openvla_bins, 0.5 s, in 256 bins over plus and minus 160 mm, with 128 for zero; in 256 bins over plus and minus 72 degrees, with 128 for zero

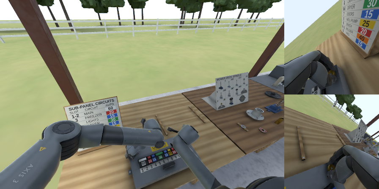R 263 280 679, -1 78 62, 55 -51 65, 15, tips 12 30 123, 25 60 124, 6 63 124, -14 43 56. L -50 340 600, 0 79 62, 88 -29 37, 14, tips 15 -31 123, 25 -59 123, 6 -64 125, -14 -43 56. Base. Camera 707, 0 -79 -61

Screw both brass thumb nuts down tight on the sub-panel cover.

128 127 127 128 119 121 51 115 86 153 130 149 138 128 151 141 128 128 128 128 126 127 128 118 120 48 122 168 152 130 109 136 128 104 140 128 128 128 128 128 128
